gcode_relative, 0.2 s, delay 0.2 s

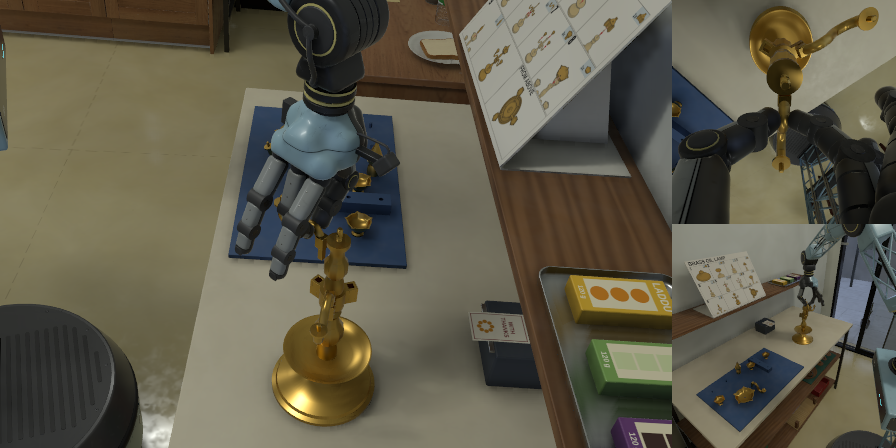R 557 -502 309, -4 0 -100, -87 -49 3, 5, tips 0 -15 175, 30 95 176, 0 13 177, -30 95 177. Camera 301 -1159 906, 31 70 -65, 94 -34 8

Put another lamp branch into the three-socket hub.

G91 G1 X0.1 Y-0.3 Z-11.3 A0.0 B0.0 C0.0 S0.0
